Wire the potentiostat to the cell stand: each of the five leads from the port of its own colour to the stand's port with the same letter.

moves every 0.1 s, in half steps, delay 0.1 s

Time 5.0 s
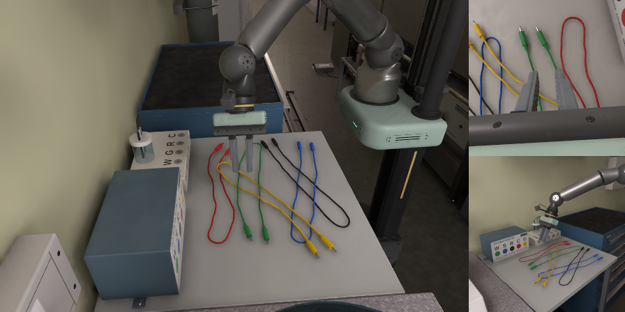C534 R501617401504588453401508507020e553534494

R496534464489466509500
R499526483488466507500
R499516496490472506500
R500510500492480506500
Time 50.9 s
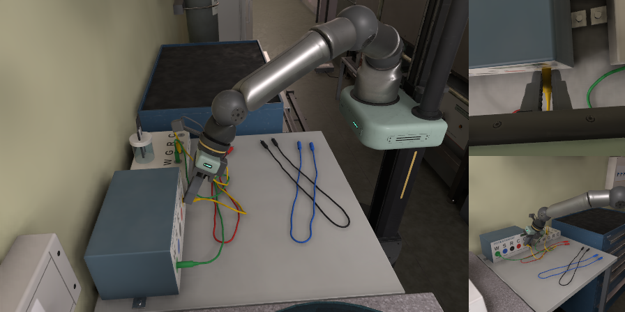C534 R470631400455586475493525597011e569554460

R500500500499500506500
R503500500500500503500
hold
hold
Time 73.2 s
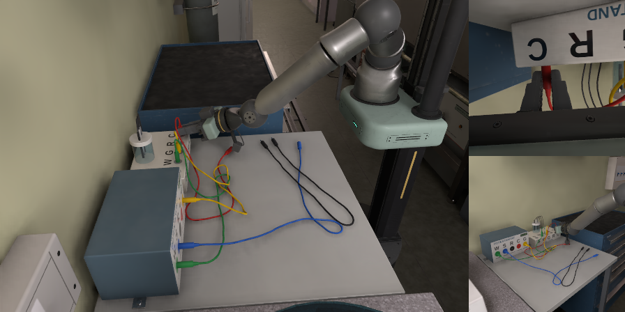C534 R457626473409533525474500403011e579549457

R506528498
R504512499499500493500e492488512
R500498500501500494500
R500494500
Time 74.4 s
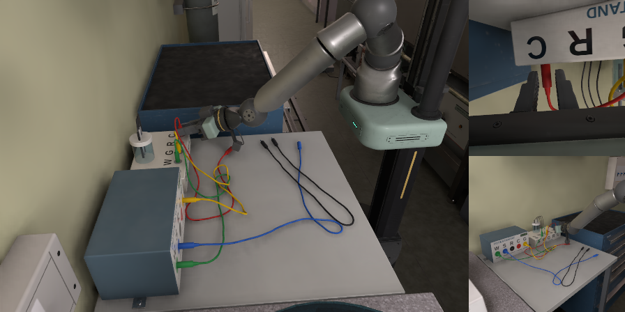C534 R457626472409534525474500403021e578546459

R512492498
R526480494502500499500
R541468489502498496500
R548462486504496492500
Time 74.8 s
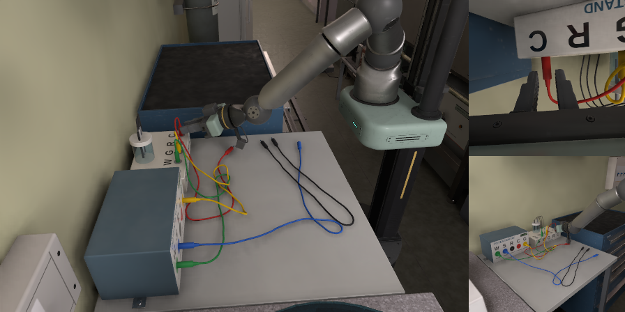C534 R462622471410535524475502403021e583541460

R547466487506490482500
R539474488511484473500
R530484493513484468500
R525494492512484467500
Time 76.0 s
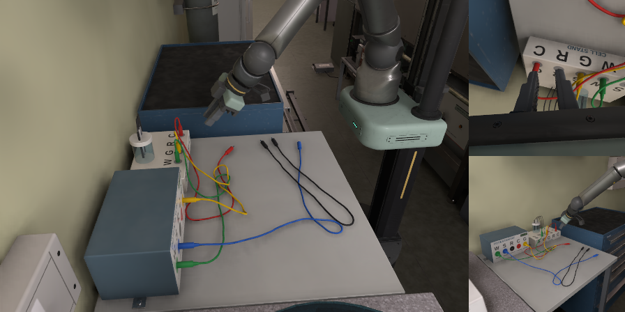C534 R479615466444582512523529407021e575514498

R518500493512482467500
R518500493512480467500
R518500493513480468500
R518500493513482468500e462520516
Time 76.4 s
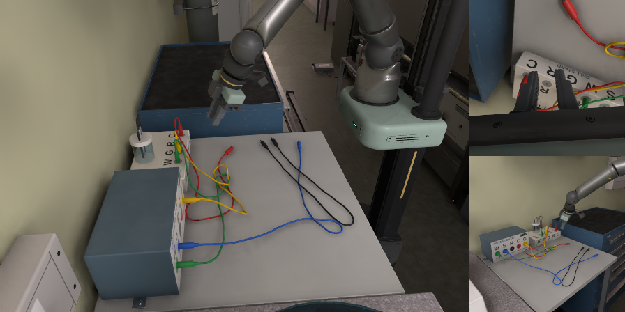C534 R483615464463592514543530415021e568516503

R518498493513482468500e456524519
R515498496513482468500e454530517
R516500494513482468500e455534512
R516502494513484468500e454538507
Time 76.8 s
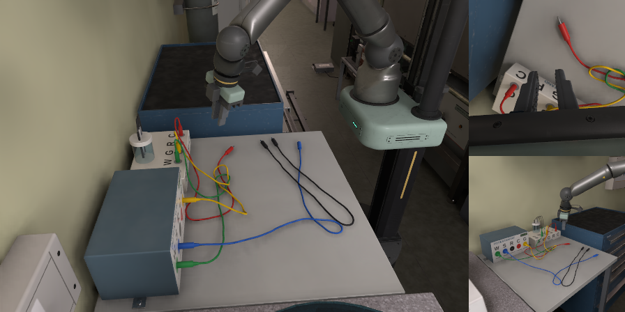C534 R487614463484597519561525425021e559522507

R516506494513484468500e455544499
R513518497513482468500
R510538497512482467500e449564485
R506554498512482467500e445576484
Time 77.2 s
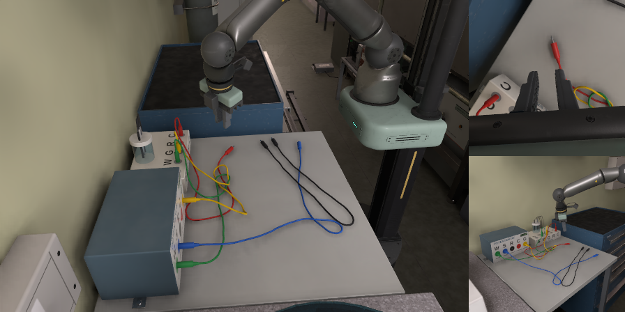C534 R490618462505596528575515436021e548534506

R501560502513482468500
R500556500514482470500
R500544500511486475500
R500528500506490482500
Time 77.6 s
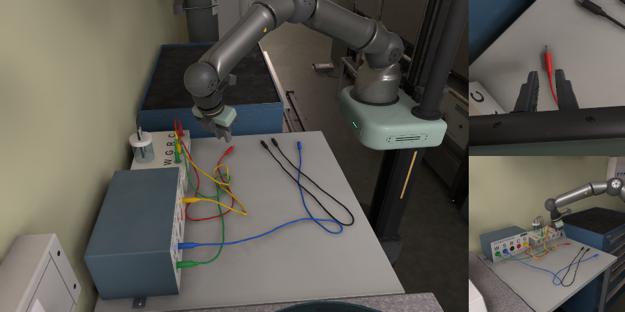C534 R490630462522590538585502447021e540551499

R501510502504496492500
hold
R500500500500500500500
hold
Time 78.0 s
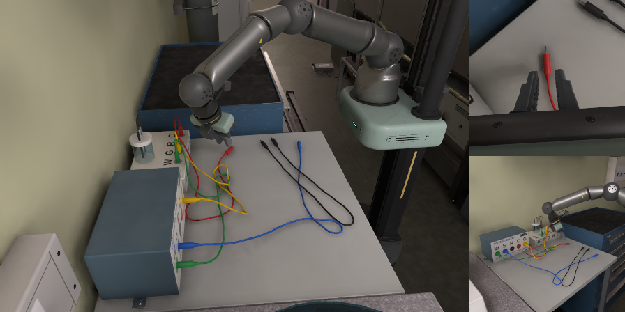C534 R490631462524588540586500448021e539554498

R500504500
R505518506
R509532514
R510538518500502500500
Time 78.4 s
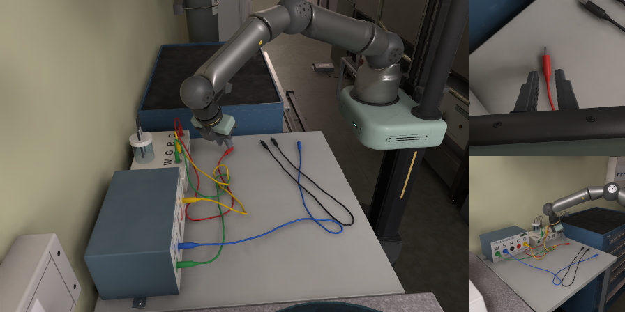C534 R491635463524588540586500448021e538554499

R510536515
R506526510
R505516506
hold
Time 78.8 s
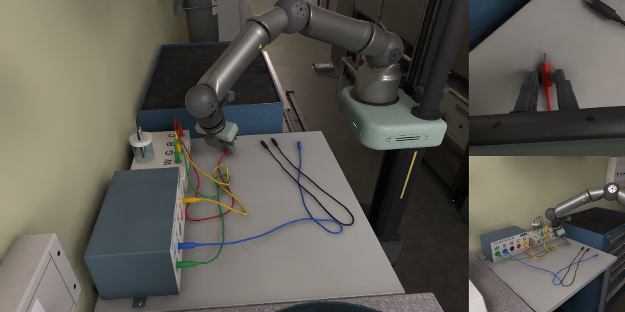C534 R493641466525588540585500448021e537554501

hold
R498500501500500500480
hold
hold
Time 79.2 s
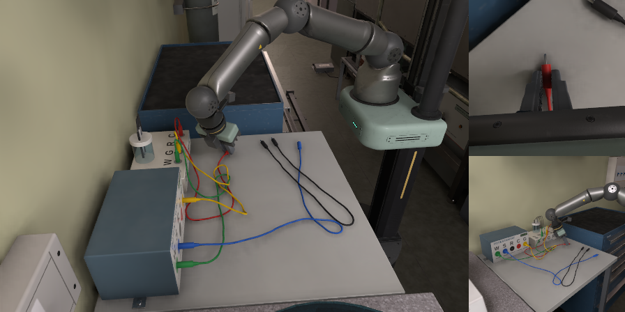C534 R493641466525588540585500448011e537554501

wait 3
R502482499
R500460500500498500500
R500436500500488503500
R500422500500476503500
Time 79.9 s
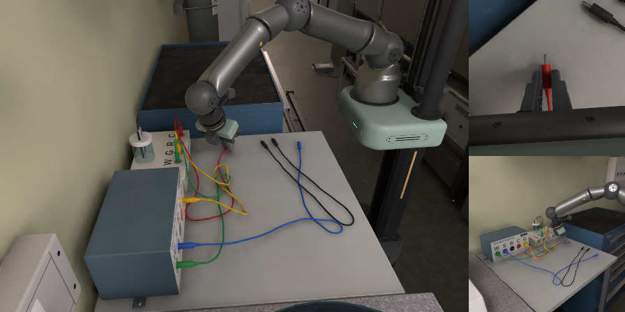C534 R493636466524588540586500449011e539549502

R499414496498468504500
R497420490498464504500
R495434478498462504500
R493450464495462504500
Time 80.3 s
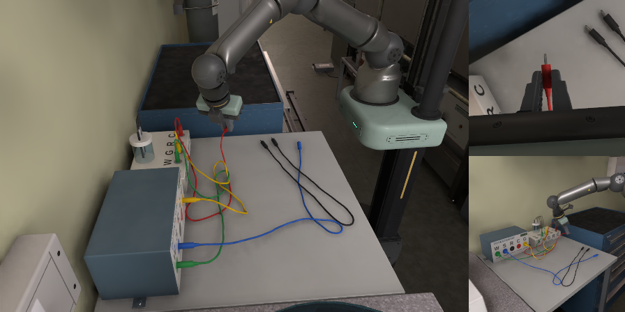C534 R492618465510590543596502472011e545539503

R490472451497462505500
R491490442497462505500
R491504440498462504500
R491508442497462505500
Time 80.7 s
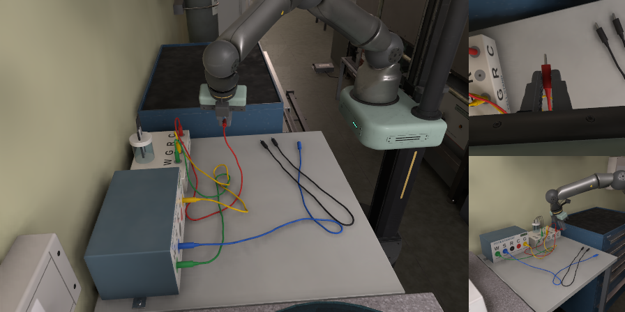C534 R490613453495591542600505501011e548539498

R490510441497462505500
R491510440497462505500
R491512440497462505500
R490510441497462505500
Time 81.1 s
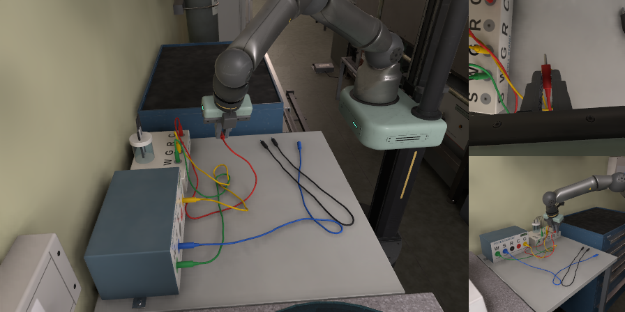C534 R488615440480591536595509530011e549541493

R490508441495462504500
R491510440495462504500
R493510441497462505500
R491510440497462505500
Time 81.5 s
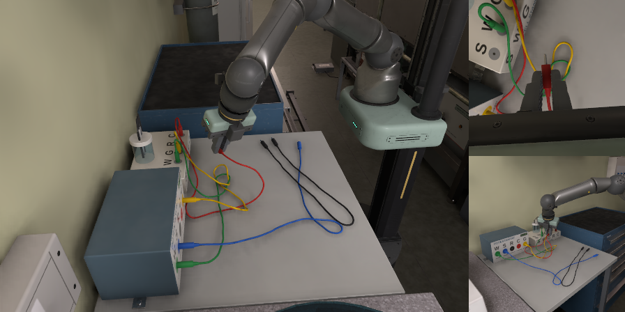C534 R486617427468591526582513555011e549544488

R491508440497460505500
R490510441497462505500e504510483
R491510440497462505500
R491508440497462505500
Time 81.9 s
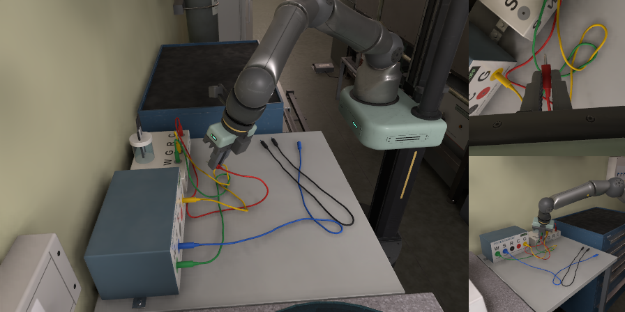C534 R485619414459590513562517577011e550547484

R493510441495462504500
R493510441495462504500
R488512439497462505500
R485518442497462505500
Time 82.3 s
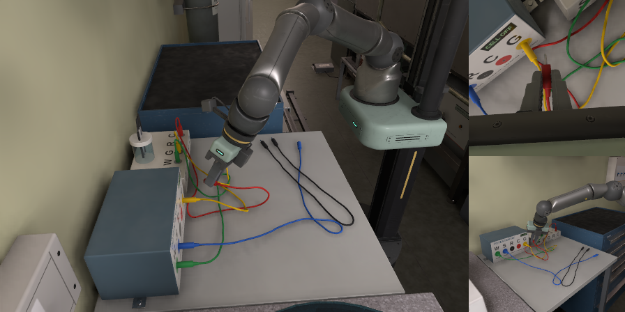C534 R483621401454589498536521591011e549553481

R483524452497462505500
R481528461495462507500
R481530477497462505500
R483528488495466504500
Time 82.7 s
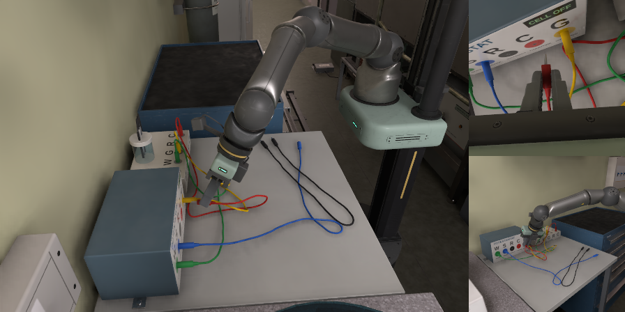C534 R479627390453587482508524597011e546559481

R487520497497478503500
R492512499
hold
R500502500500500500500
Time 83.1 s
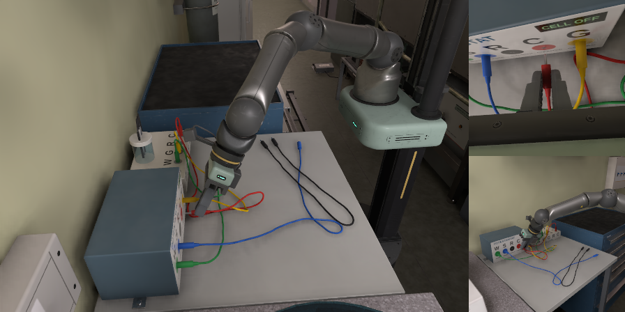C534 R477631390455586475494526596011e543561483

hold
R500500500
hold
R494500499
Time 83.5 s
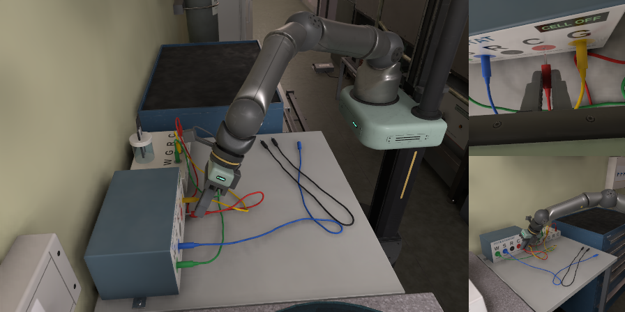C534 R476631390455586474494526596011e543561483

R490498498
R489500499
R486498499
R484498500
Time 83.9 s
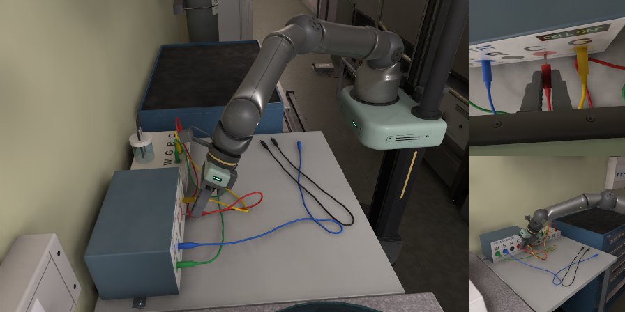C534 R474631389455586474494526596011e543563482

R484500500
hold
hold
hold
R487498500
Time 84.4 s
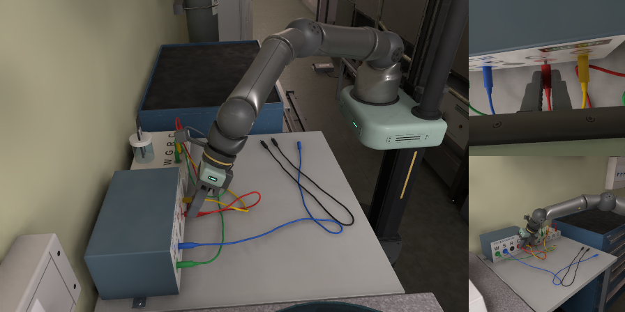C534 R473631389455586474494526596011e543565482

R480496501
R474496501498502504500
R474496501
R472494500
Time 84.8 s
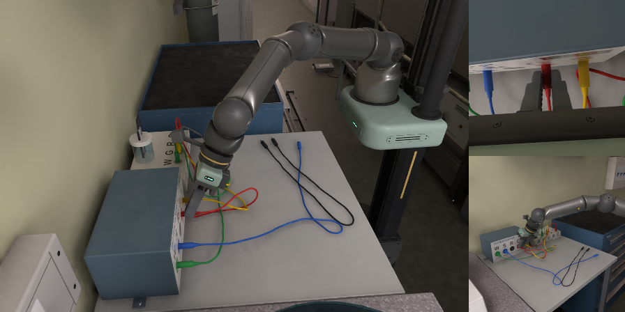C534 R471630389456586475495526597011e543567480

R467494501
hold
R474494501
R490496501498500507500
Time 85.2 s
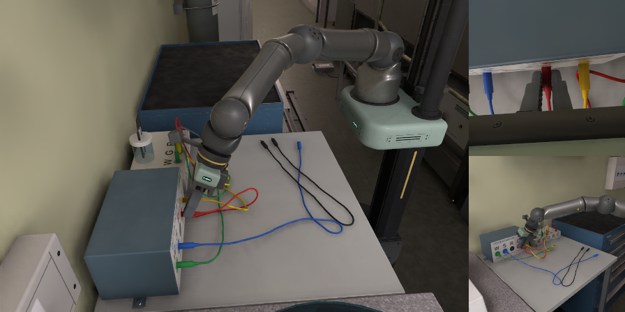C534 R471631389457587475495525597011e543568480

R503500500498500504500
R506500501498500501500
hold
hold
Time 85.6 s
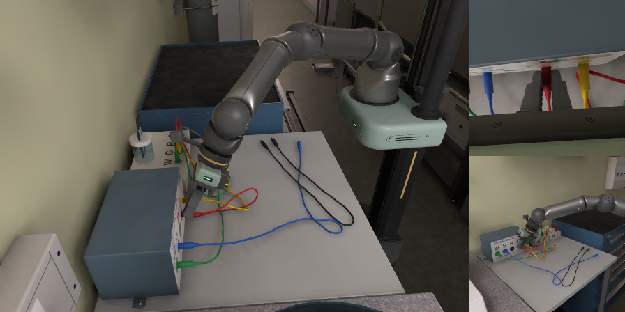C534 R471631389456586474494526596011e543566481

R504500502502500499510
hold
hold
hold
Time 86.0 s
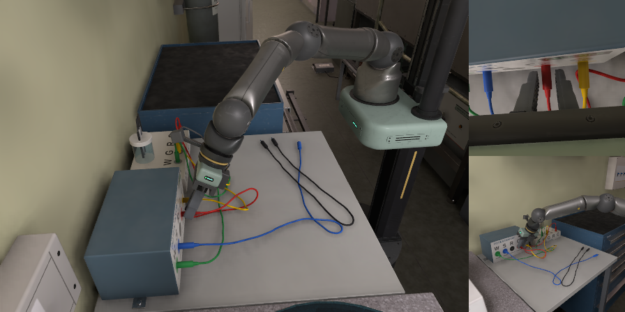C534 R471631389456586474494526596021e543566481

hold
hold
R505488503
R511474507500502500500
R518460516500504500500
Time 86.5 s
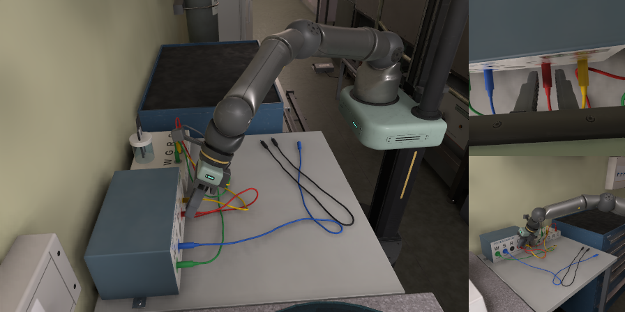C534 R472628390456586475495526596021e543564482

R526454525502508499500
R536460546504520499500
R547476562507530499500
R553490579509534498500e527422532
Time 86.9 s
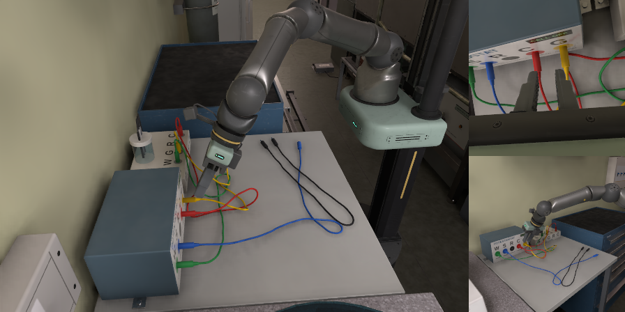C534 R480620399453587483508523597021e545549489

R553502589509534498500
R556508592509534498500
R556512592507536496500
R556510592507536496500
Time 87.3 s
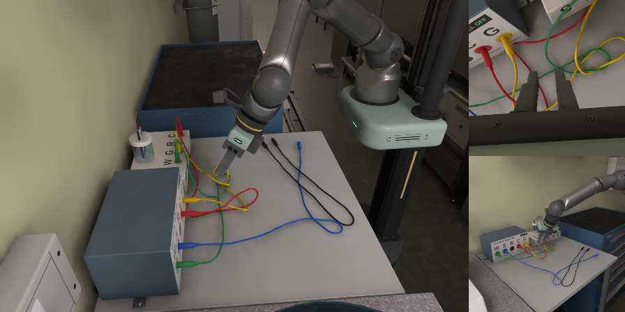C534 R492621419452588501533518593021e551535496

R556510592510534497500
R557510590510534497500
R556512589509536498500
R556512589509536498500
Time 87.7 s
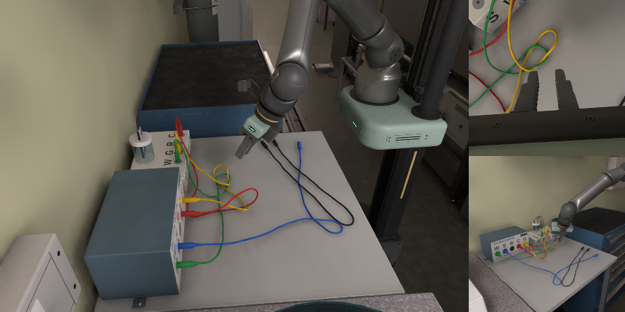C534 R504623439456588518557511582021e557526501

R556512589507534496500
R556512592509534495500
R555516587510534497500
R546520571509534498500
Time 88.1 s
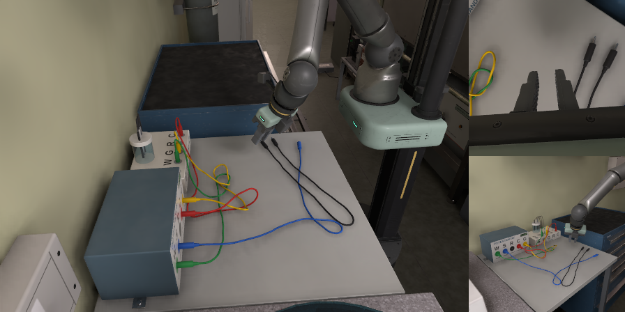C534 R516626459464587534576506565021e562520506

R535522554509536498500
R521522532509536498500
R512520514509532498500
R505514503506526498500
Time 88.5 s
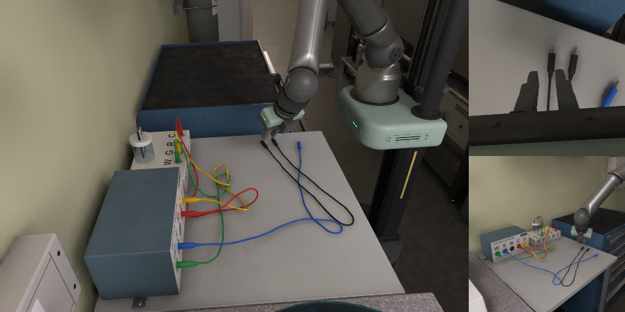C534 R522631467477584548591501541021e560522504

R501510502504520499500
hold
R500502497502502499500
hold
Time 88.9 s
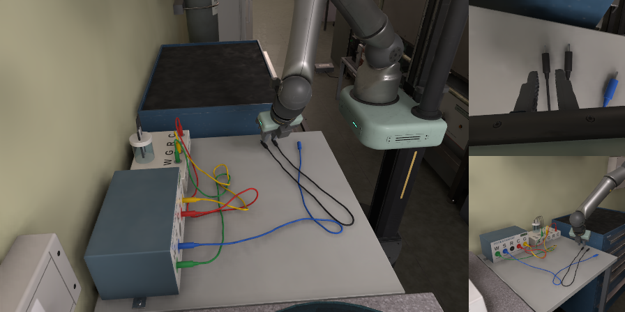C534 R522632467481584551594500535021e558525502

R500500500
R500502503
R495516509
R490530519500502500500
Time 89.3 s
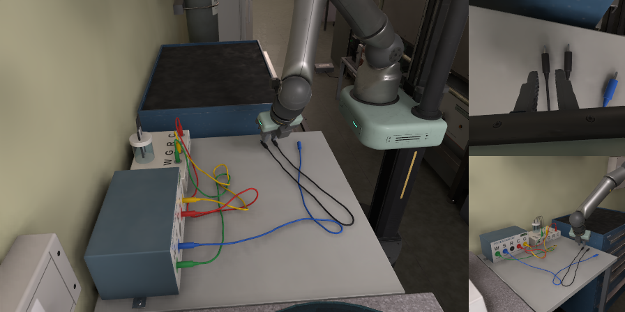C534 R521633468481584551594500535021e558525502

R490536522
R492534522
R494524515
R495514509
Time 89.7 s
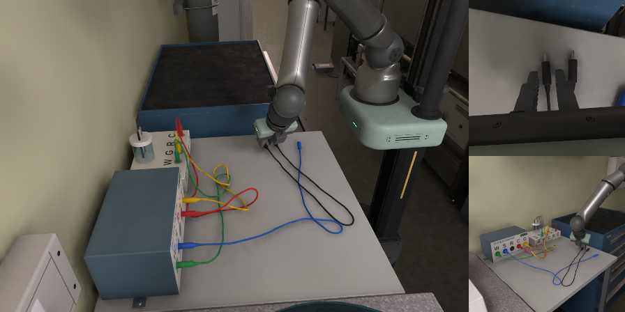C534 R519640472481584551594500534021e555528502

R498508504
hold
hold
R500500500499500498480
hold
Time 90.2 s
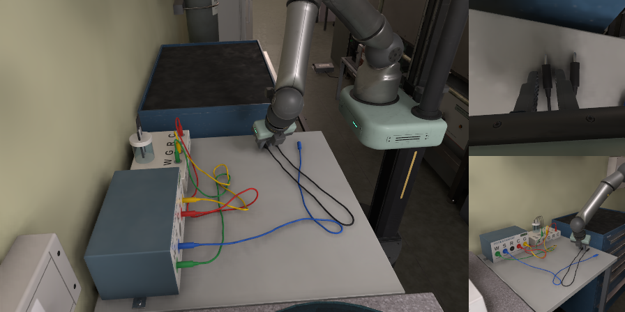C534 R519641473481584551594500534021e554528502

hold
hold
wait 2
R500484500
R500464500498498501500
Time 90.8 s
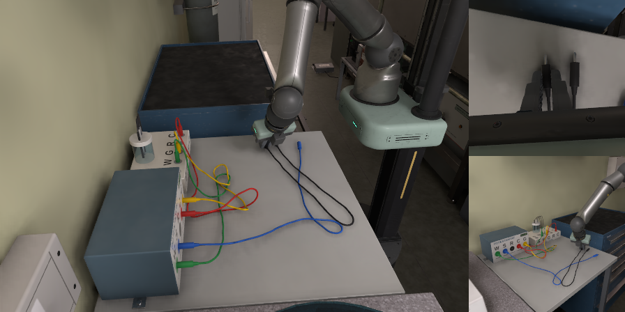C534 R519641473482584551594499534011e555527503

R499446498495492504500
R496436493494482505500
R488442473492474506500
R479456450491472508500
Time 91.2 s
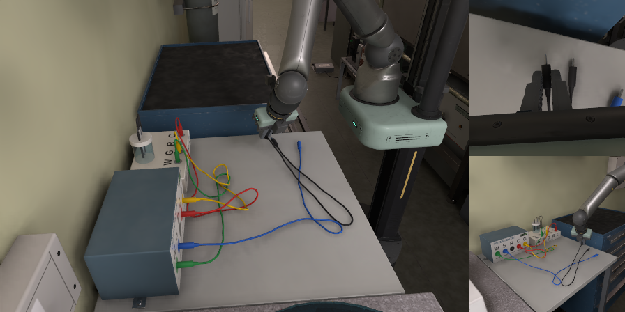C534 R518629471475585545590504543011e562519508

R468476425488470507500
R463488406488470507500
R460496398488470507500
R458498397488470507500
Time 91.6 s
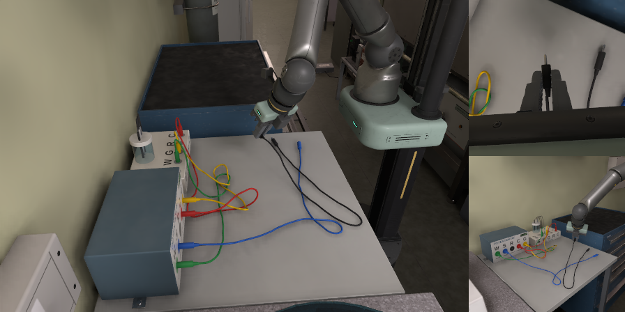C534 R510624451460587529576514564011e561521503

R457498398489470509500
R457498395488468510500
R458498397486468509500
R458498397488470507500
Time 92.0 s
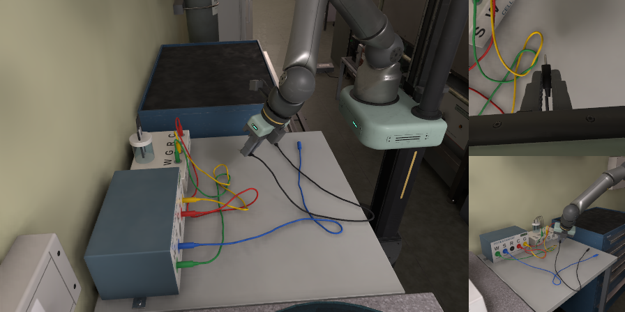C534 R502623431451586513561523576011e557529496

R460500396488470507500
R460498396488468507500
R458496397486468509500
R457500395486470509500
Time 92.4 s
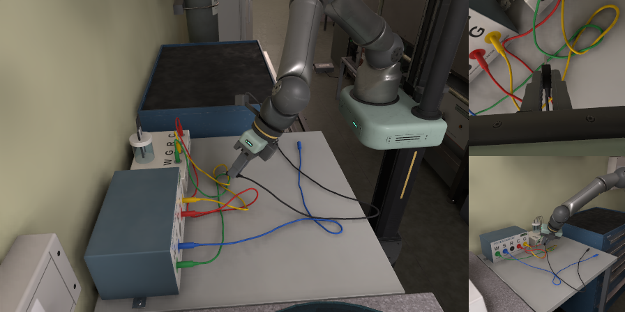C534 R494623408446584494540532586011e553538489

R455504397488470507500
R455508399488468507500
R456516417486468509500
R459522435486470509500
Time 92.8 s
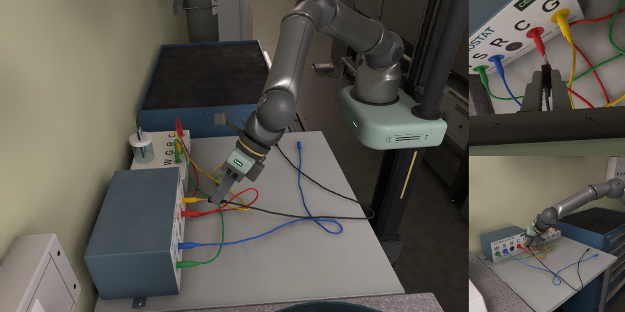C534 R484624386445579474518542589011e548553481

R465524461486470509500
R476526481488472507500
R486520496494482505500
R492514499
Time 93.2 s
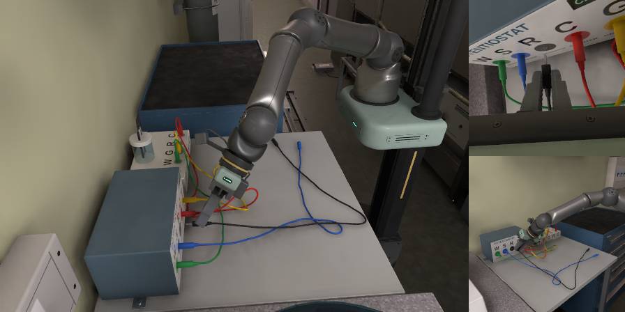C534 R478629379448573456497550587011e544559483

R497506500
hold
R500500500498500501500
hold
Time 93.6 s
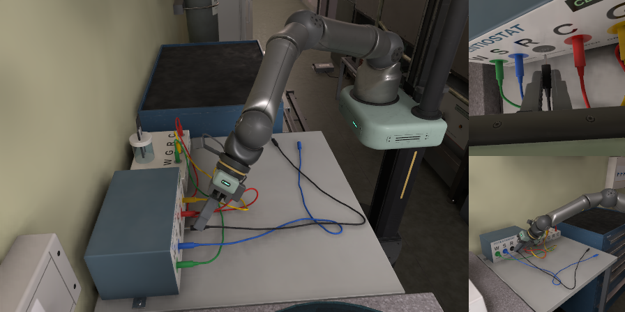C534 R477630379448573455496550587011e544560483

hold
R496500501500500497500
R492500499
R487502497
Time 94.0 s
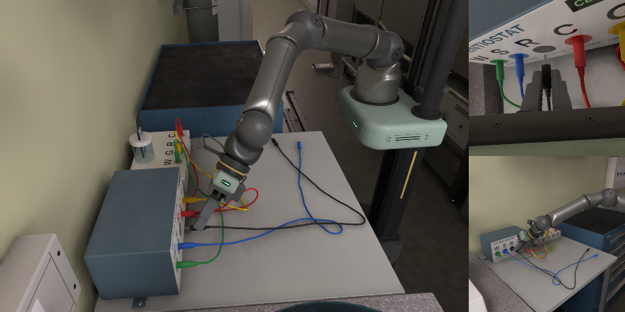C534 R476630379449573455496550586011e543561483

R487502497
R484500500
R483498501498500501500
hold
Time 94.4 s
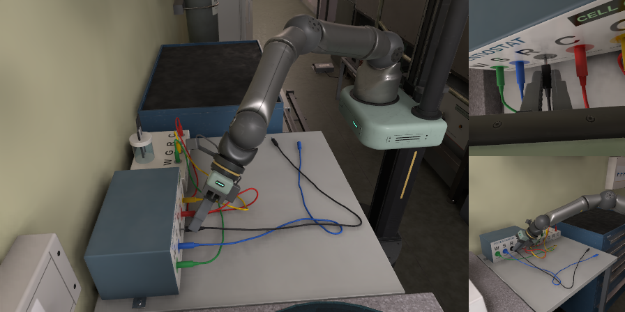C534 R474630378449573455496550586011e543564483

hold
hold
R487498503
R478496502
R474496503500502503500
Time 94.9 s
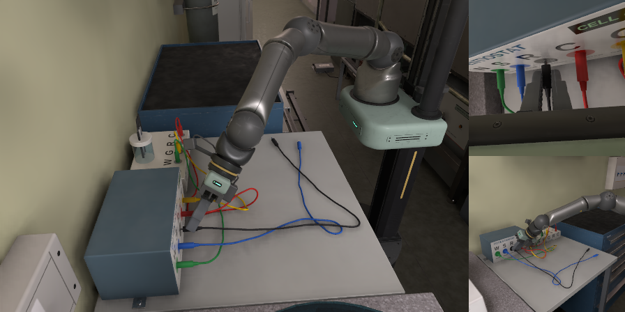C534 R473630378449573454495551586011e542565483

R473494502
R471494503499502506500
R469494503
hold
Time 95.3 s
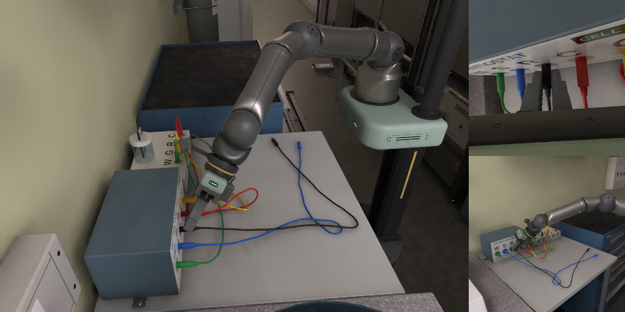C534 R472630378450574455495550587011e542566482

R471494503
R486498502498502504500
R498500501
R501500502498502501500
